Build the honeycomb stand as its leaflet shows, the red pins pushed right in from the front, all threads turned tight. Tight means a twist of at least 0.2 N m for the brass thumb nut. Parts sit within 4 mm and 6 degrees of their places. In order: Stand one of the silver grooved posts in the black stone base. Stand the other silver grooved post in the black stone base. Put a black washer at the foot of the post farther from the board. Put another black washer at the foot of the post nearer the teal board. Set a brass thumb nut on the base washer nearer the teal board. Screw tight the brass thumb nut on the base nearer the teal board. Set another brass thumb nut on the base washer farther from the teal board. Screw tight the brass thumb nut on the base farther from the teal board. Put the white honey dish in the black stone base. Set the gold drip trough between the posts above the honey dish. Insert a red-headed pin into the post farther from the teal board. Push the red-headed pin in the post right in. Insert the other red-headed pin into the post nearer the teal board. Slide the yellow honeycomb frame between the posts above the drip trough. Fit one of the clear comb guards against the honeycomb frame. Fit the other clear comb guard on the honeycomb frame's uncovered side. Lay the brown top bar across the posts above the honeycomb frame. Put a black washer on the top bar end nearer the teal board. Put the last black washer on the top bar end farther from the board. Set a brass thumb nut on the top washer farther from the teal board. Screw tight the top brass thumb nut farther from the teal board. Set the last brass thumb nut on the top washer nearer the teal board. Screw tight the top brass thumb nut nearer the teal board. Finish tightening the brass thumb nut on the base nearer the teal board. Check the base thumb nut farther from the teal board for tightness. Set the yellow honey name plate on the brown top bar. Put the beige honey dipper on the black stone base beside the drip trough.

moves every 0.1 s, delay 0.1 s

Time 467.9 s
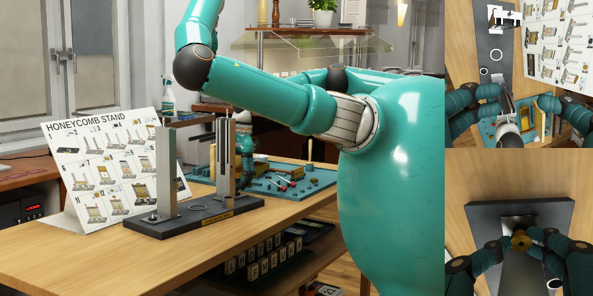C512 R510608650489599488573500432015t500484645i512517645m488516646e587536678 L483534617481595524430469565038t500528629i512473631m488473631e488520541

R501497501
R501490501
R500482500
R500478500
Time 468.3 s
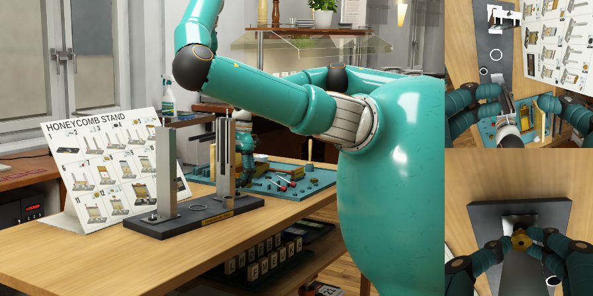C512 R510604650489599488574500432015t500484645i512517645m488516646e587534678 L483534617481595525430469565038t500528629i512473631m488473631e488520541

R500480500
R500485500
R500493500
hold
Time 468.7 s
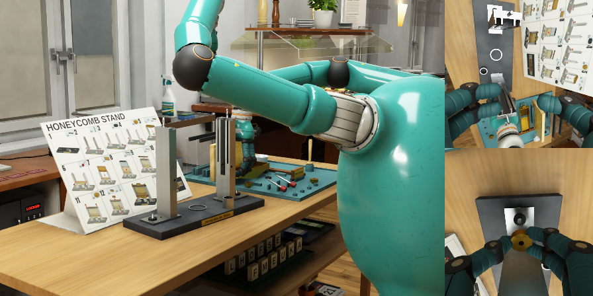C512 R511598650489599488573500432015t500484645i512517645m488516646e588531678 L483534617481595525430469565038t500528629i512473631m488473631e488520541

hold
R499502500
R499504500
R499504501
R500502501
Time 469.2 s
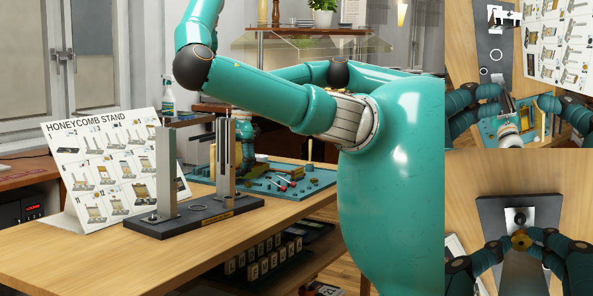C512 R510599650489599488574500432015t500484645i512517645m488516646e587532678 L483534617481595525430469565038t500528629i512473631m488473631e488520541

R500501500
hold
hold
R500509500
R501517500
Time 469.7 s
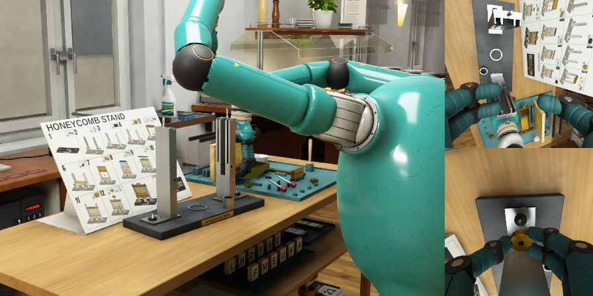C512 R510600650489599488574500432015t500484645i512517645m488516646e587533678 L483534617481595525430469565038t500528629i512473631m488473631e488520541

R501518500
R500513500
R500511500
R500509500
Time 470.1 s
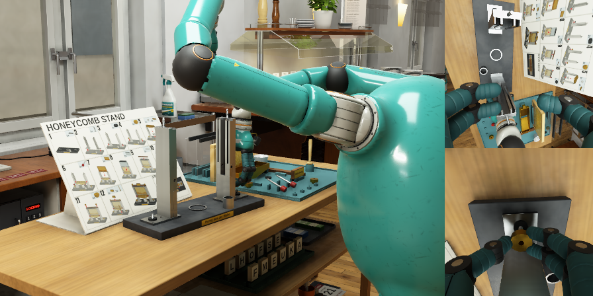C512 R510606650489599488573500432015t500484645i512517645m488516646e587535678 L483534617481595525430469565038t500528629i512473631m488473631e488520541

R500507499
R500506499
hold
hold
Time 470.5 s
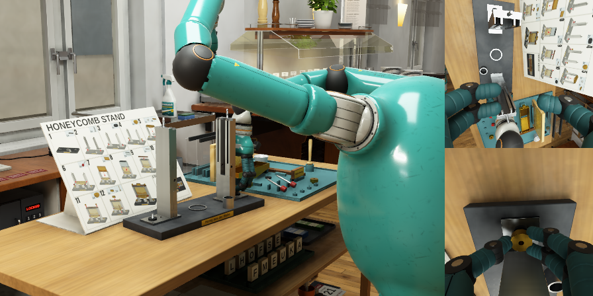C512 R510610650489599489573500432015t500484645i512517645m488516646e586537678 L483534617481595525430469565038t500528629i512473631m488473631e488520541

R501500500495515500500t500517493i500487496m500486495
R502500500491530500500t500511496i500491498m500491497
R502500500492536499500t500504499i500497499m500497499
R501500499494534496500t500499500i500501500m500501500e502492501
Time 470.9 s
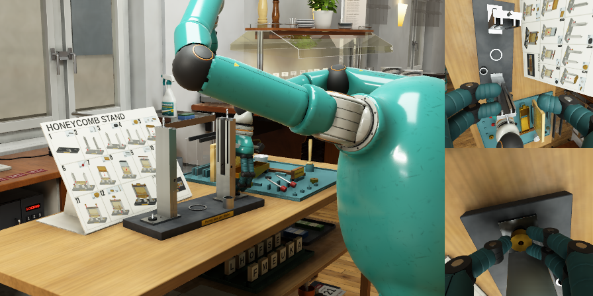C512 R511610651485598484551494414016t500484645i512517646m488516646e589536682 L483534617481595524430469565038t500528629i512473631m488473631e488520541

R500500499496521497500t500498500i500502500m500502500 L500500499
R500500499t500498500i500504500m500503500
Rt500498500
Rt500499499
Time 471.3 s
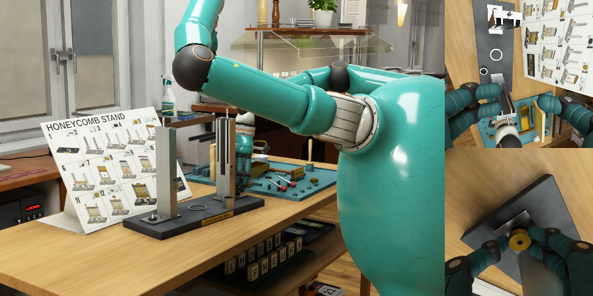C512 R511609650484597483527488405022t500480646i512520646m488518646e589535681 L483534617481595525430469565038t500528629i512473631m488473631e488520541

Rt500499499i500499500
Rm500501499
R500500501502487502500
R500499501506464505500
R499499500508449508500t500499500i500501500m500502500
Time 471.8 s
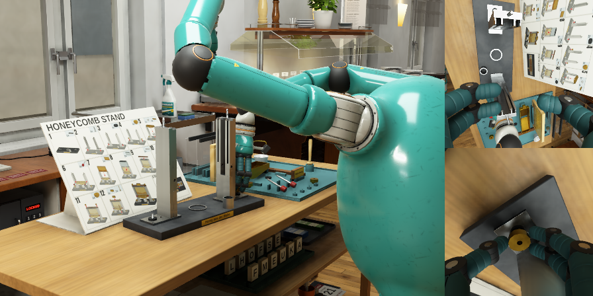C512 R511609650484597483535490407024t500479645i512520646m488520646e589535682 L483534617481595525430469565038t500528629i512473631m488473631e488520541

R499500499508444509500t500498501i500502501m500502501
R500500500508443509500t500503501i500497501m500497501
R500500500508443509500m500497501
R499500500506457507500m500496500
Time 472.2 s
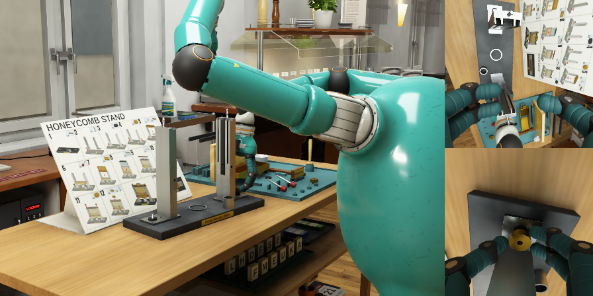C512 R511609650485597483595510472024t500479645i512520647m488520647e589540683 L483534617481595525430469565038t500528629i512473631m488473631e488520541

R499500499503480504500t500505498i500496499m500496499
R500500500499508499500t500509496i500492497m500494498
R500500501495535494500t500508497
R500500501493551492500t500507498i500493498
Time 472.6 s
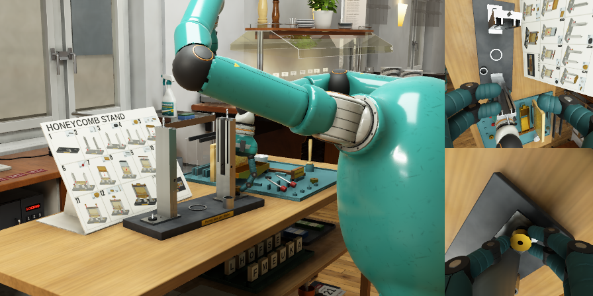C512 R511609650485597483598513485019t500482645i512518647m488518646e589540683 L483534617481595525430469565038t500528629i512473631m488473631e488520541

R500500500492556491500t500506498m500496499
R501500500492557491500t500503499i500497499m500498499e500489497
R501500500492557491500t500499500i500500499m500499500
R501500500493544493500t500498500i500502500m500501500
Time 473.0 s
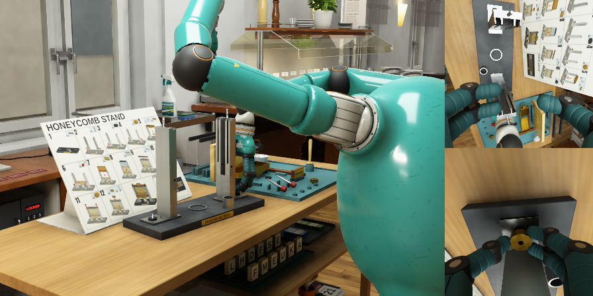C512 R511609651484597484554495416019t500482645i512518647m488518646e589536681 L483534617481595525430469565038t500528629i512473631m488473631e488520541

R501500500496521496500t500497500i500503500m500503500
R500500500501492501500t500497500i500504500
R499500500505464506500t500498500i500503500m500503500
R499500500508448508500
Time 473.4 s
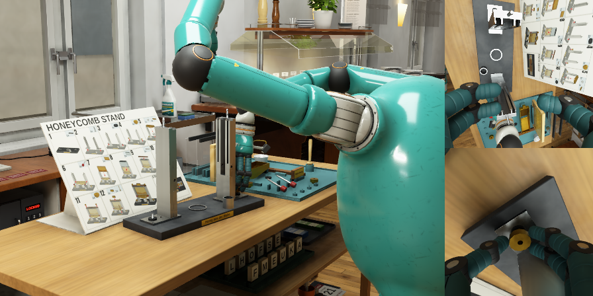C512 R511609650485597483542491410025t500478645i512521646m488521646e589536682 L483534617481595525430469565038t500528629i512473631m488473631e488520541

R499500500508444509500t500499500
R500500499508444509500t500501500i500499500m500499500
R500500499508443510500t500507498i500494498m500494498
R500500499506456508500t500502500i500497500m500497500
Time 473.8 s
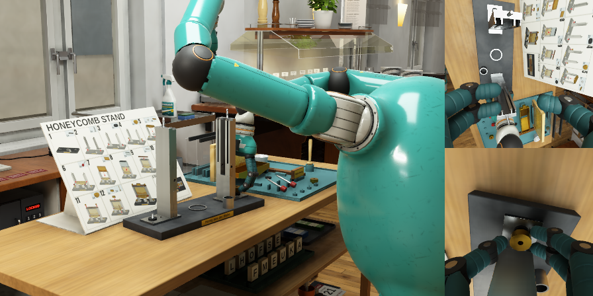C512 R511609650485597483592507461027t500477645i512522646m488522647e589539682 L483534617481595525430469565038t500528629i512473631m488473631e488520541

R500500500503480503500t500505499i500496499m500496499
R500500500499508498500t500513495i500489497m500490497
R500500500495535494500t500522489i500482493m500483493
R500500501493551492500t500521490
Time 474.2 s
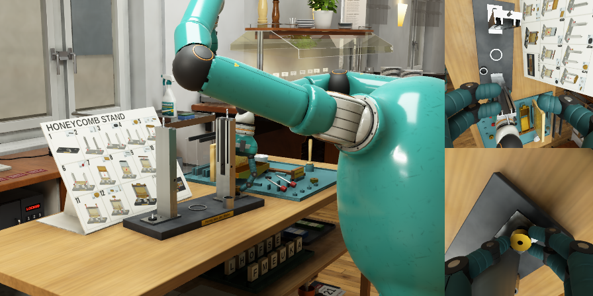C512 R511609650485597483598512485018t500482644i512518646m488516645e589540683 L483534617481595525430469565038t500528629i512473631m488473631e488520541

R500500501492556491500t500518492i500484494m500487495e500489498
R501499500492557491500t500509497i500492498m500493498
R501499500492557491500t500499501i500500501m500499500
R501500500493544493500t500497501i500501500m500501500
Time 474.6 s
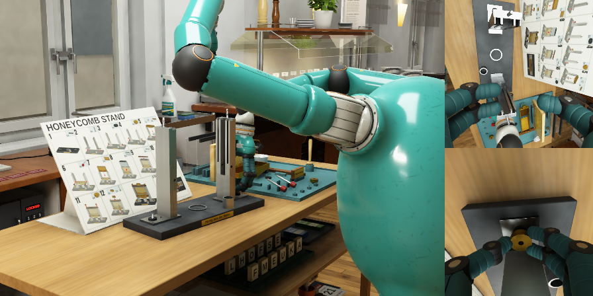C512 R511609651485597484554495416017t500484643i512519646m488517646e589536682 L483534617481595524430469565038t500528629i512473631m488473631e488520541

R501500499496521496500t500497500i500502499m500502499
R501501500501492501500
R500500500505465506500
R499500500507449508500
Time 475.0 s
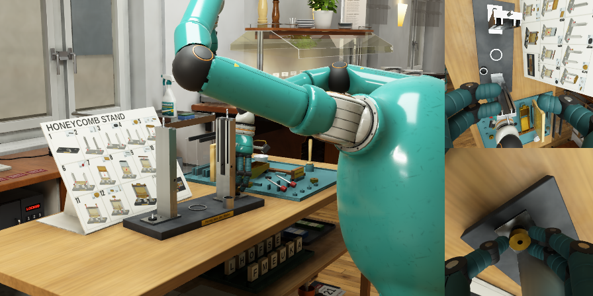C512 R511609651485597483542491410022t500480644i512520646m488518645e589536682 L483534617481595525430469565038t500528629i512473631m488473631e488520541

R499500500508444509500
R500500499509443509500t500501502i500498501m500503501
R500499499509443510500t500496502
R499500499506456507500i500497501
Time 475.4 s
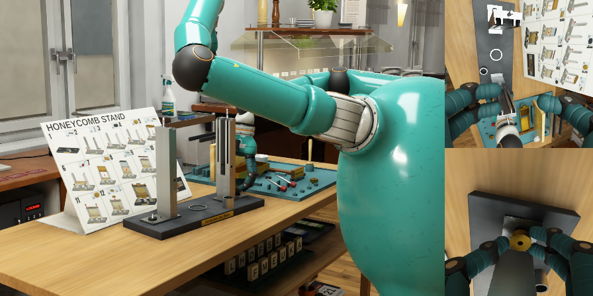C512 R511609650485597484595510472023t500480645i512520646m488520646e589540683 L483534617481595525430469565038t500528629i512473631m488473631e488520541

R500500500503479503500t500504499i500497499m500497500
R500500500499508499500t500516494i500490496m500488497
R500500501495536495500t500526489i500483493m500481494
R500500501492551492500m500483494
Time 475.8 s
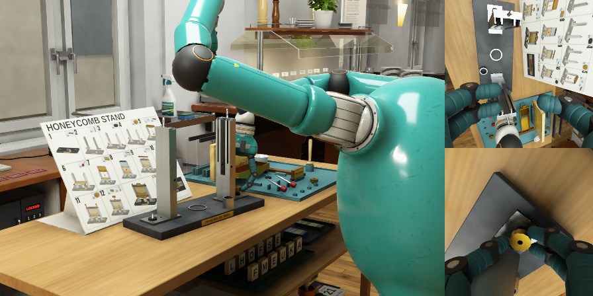C512 R511609650485597484598513485017t500483644i512517645m488517646e589540683 L483534617481595525430469565038t500528629i512473631m488473631e488520541

R500500501492556491500t500515494i500488496m500489496
R501500500492557490500t500507497i500494498m500494498e499489496
R501500500491557491500t500499500i500499500m500499500
R501500499493544493500t500498501i500501500m500501500
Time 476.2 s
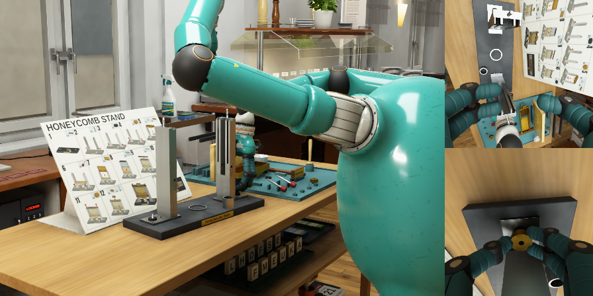C512 R511609651485597484554495416016t500484644i512517646m488517646e589536682 L483534617481595525430469565038t500528629i512473631m488473631e488520541

R501499499497521496500t500497501i500503500m500502500
Rt500498500
hold
Ri500500499
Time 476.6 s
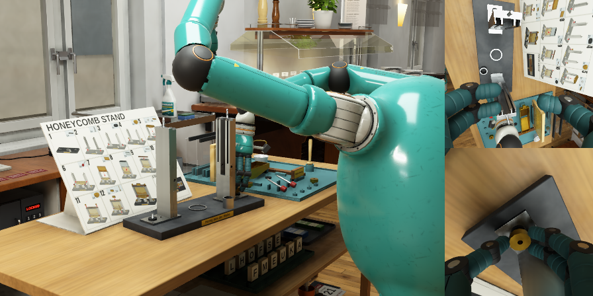C512 R511609651485598484527488404022t500480645i512520646m488519646e589535681 L483534617481595525430469565038t500528629i512473631m488473631e488520541

R500501500501487502500
R499501500505464506500
R499501500508449509500
R499500499508444509500
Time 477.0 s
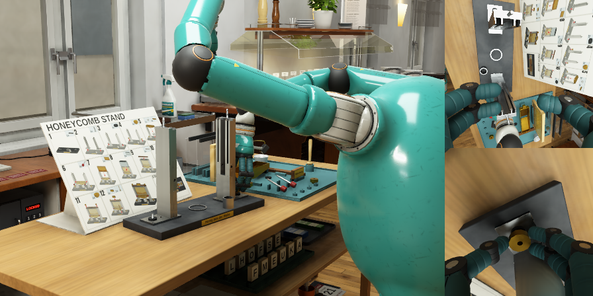C512 R511610651485597483551493414022t500480644i512519645m488519646e589537682 L483534617481595525430469565038t500528629i512473631m488473631e488520541

R500500499508443509500t500497501i500499501m500498500
R500499499508443510500
R500499500507456507500
R499500500503480503500t500500501i500502501m500501500
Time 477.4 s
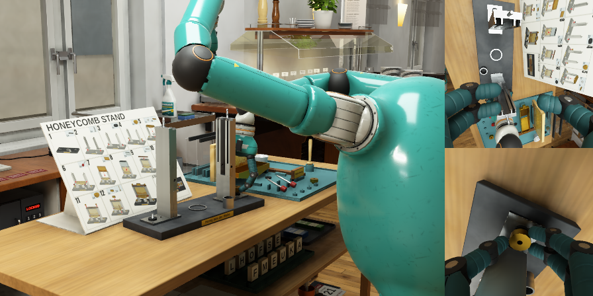C512 R511609650485597483599514491024t500478645i512519646m488518646e589541683 L483534617481595525430469565038t500528629i512473631m488473631e488520541

R499500500499508499500t500510497i500494498m500493498
R500500501495535495500t500521492i500486495m500486495
R500500501492551492500t500525488i500481493m500480492
R500500500492556491500t500521490i500485494m500482493
